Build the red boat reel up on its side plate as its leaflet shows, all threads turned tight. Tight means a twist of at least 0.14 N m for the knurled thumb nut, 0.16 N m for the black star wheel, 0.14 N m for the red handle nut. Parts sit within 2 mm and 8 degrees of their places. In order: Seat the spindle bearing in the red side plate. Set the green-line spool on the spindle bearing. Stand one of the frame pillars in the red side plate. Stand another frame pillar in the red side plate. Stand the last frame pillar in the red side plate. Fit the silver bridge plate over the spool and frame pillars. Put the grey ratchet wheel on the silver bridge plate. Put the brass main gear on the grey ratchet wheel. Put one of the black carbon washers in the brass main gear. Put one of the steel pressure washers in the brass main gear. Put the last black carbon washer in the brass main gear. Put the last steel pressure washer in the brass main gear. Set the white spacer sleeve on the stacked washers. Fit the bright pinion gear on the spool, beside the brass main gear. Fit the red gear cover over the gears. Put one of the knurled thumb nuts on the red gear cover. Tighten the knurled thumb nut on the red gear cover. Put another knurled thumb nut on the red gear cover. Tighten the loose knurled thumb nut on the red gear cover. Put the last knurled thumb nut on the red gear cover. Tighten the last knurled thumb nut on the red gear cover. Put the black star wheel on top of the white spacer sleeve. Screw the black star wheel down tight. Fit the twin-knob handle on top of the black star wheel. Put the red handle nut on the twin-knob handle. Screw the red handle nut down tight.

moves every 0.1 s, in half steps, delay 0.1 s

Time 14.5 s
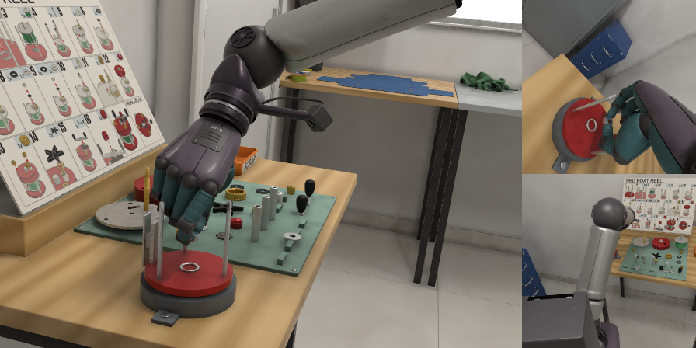C517 R485569406476597498480493402004t517533606i518558608m506545563r490543556l478542551e577479425

R503532500
hold
hold
hold
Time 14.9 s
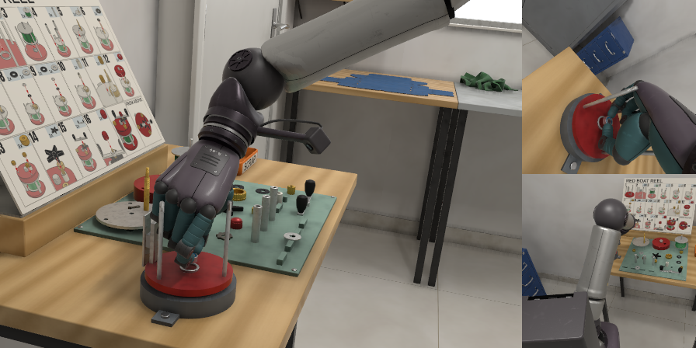C517 R485574407476597498480493402004t517533606i518558608m506545563r490543556l478542551e574480425

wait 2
R500502500
R500504500
R500506500
R501506499
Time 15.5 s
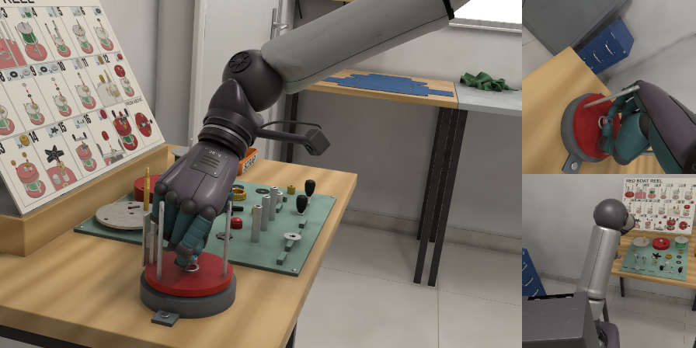C517 R485575407476597498480493402004t517533606i518558608m506545563r490543556l478542551e574481425

R501508499
R501508499t500504498i501494497
Rt500501499i500498499
Rt500499500i500501500
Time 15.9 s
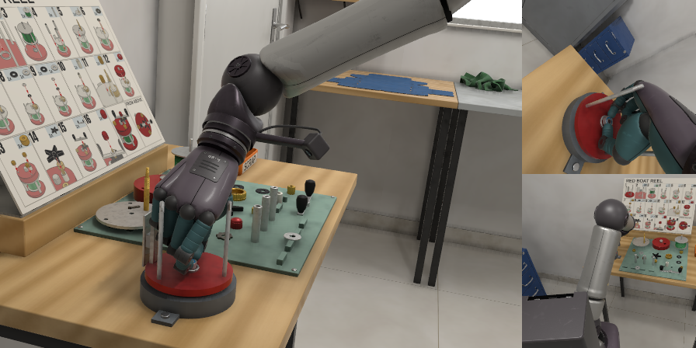C517 R485576406476597498480493402004t517533606i518558608m506545563r490543556l478542551e574481426

Rt500496500i500503500
Ri500503500
hold
hold
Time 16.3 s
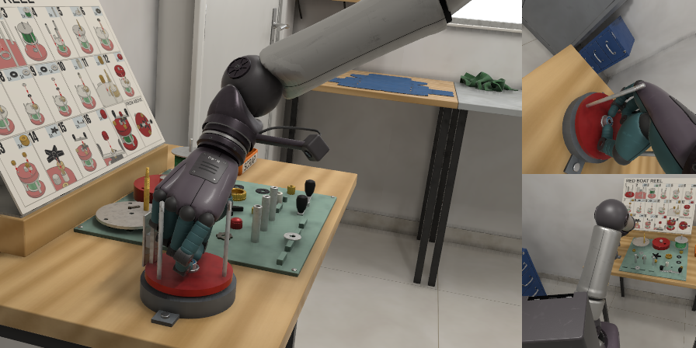C517 R484576406476597498480493402007t517531606i518561608m506545563r490543556l478542551e573481426

R501500501
Rt500498501
hold
Rt500498502
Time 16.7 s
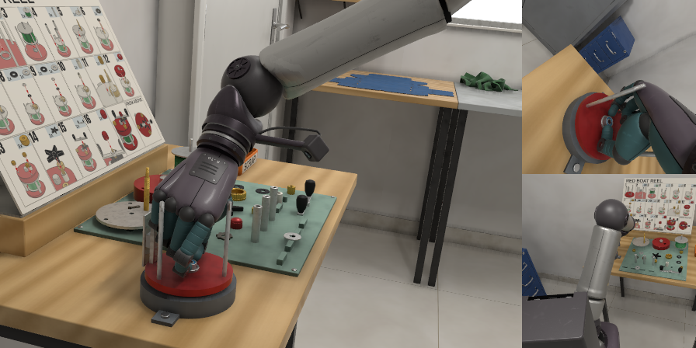C517 R484576406476597498480493402008t517530605i518562608m506545563r490543556l478542551e573481426

hold
hold
R501480501
R501458501t500498502
